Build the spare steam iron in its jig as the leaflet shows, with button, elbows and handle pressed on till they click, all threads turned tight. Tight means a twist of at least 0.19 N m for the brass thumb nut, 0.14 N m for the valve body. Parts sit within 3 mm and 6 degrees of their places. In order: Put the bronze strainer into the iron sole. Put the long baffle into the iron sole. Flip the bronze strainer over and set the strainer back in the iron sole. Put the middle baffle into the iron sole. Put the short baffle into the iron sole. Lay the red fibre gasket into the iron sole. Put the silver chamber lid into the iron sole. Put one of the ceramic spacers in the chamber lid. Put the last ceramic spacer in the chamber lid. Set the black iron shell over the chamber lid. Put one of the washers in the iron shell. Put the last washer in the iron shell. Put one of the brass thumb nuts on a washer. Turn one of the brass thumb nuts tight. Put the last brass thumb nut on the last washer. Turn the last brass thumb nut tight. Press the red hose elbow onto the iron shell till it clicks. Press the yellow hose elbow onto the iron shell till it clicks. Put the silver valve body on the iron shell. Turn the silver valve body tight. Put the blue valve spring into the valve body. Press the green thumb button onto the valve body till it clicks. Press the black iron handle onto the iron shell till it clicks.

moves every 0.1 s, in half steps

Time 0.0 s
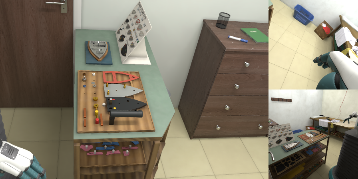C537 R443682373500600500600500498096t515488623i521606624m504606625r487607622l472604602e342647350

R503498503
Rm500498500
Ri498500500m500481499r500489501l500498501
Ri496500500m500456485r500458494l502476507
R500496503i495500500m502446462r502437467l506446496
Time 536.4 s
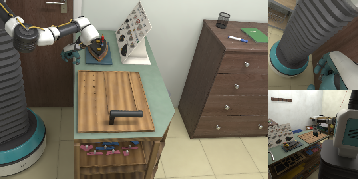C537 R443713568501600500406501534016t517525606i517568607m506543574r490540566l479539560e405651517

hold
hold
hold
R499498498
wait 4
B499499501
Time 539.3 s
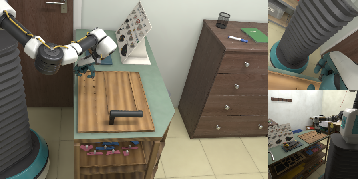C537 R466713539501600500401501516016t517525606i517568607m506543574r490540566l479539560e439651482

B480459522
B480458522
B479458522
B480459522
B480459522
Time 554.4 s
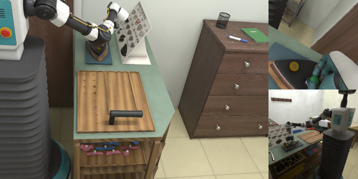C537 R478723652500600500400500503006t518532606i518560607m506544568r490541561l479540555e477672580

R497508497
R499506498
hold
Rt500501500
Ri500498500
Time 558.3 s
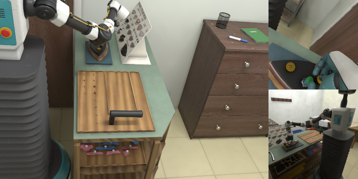C537 R478720653500600501400500503007t518532607i518562608m506544574r490540566l478540559e478671580

R497496500t500501500i501495500
Rt500502500
Rt500503500i500498500
Rt500504500
hold
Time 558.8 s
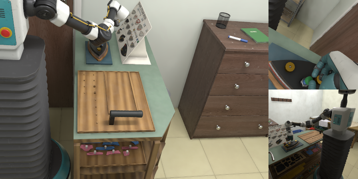C537 R478719653500600501400500503000t518535607i519557608m506544574r490540566l478540559e478671581

Rt500502498i500495498
Rt500501500i500499500
Rt501503498i501496498m500500499r500500499
Rt500500501i500502501m500500501r500500501
Rm500500501r500500501
hold
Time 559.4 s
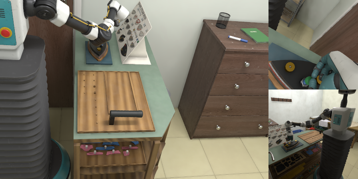C537 R478719653500600501400500503000t518538606i519556608m506544574r490540566l478540559e478671581

hold
Rt506499500
hold
hold
hold
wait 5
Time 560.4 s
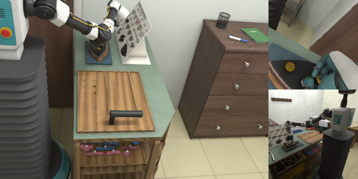C537 R478719653500600501400500503000t524537607i519556608m506544575r490540566l478540559e478671581

R498502501
R498506501497500500500
R498510501
R499512498
R497512497
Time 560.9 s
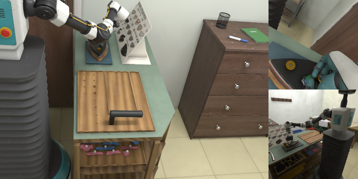C537 R478721654500600500400500503000t524537606i519556607m506544575r490540566l478540559e476672583

R497514497
Rt501500501
hold
hold
R499516496t502500501
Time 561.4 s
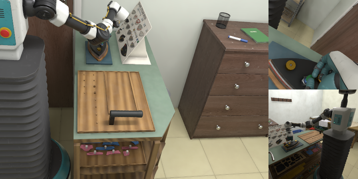C537 R478722654500600500400500503000t524536605i519556607m506544575r490540566l478540559e475672583

R499518496
R498522494
R498524494
hold
hold
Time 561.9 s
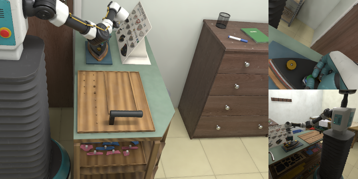C537 R478722654500600500400500503000t524536604i519556606m506544575r490540566l478540559e475672583

hold
R497514497
R497506497
R497498500
R497492500
R497486500t500500501
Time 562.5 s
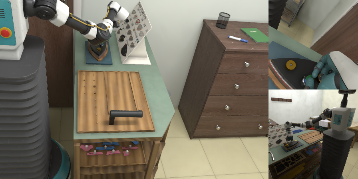C537 R478722654500600499400500503000t525536606i519556607m506544575r490540566l478540559e476672583

R497478497t499500501
R497452497t499500500
R497434497
R497446497
hold
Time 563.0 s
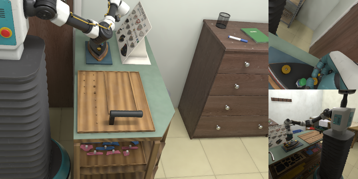C537 R478712654500600500400500503000t524536606i519556608m506544575r490540566l478540559e479669582

hold
R499496498
R499494498
R500494497502500499500
hold
